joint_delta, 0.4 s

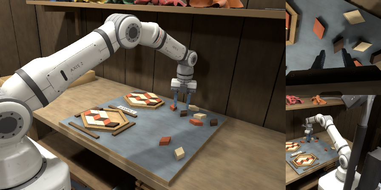R joints 10 58 57 0 64 -37, 759 -127 72, 0 0 -100, 45 -89 0, 44. Torso joints 533. Base. Camera -115 -536 495, 75 55 -37, 60 -80 4

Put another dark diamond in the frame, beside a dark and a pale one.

R508532451498513507500 B500500500
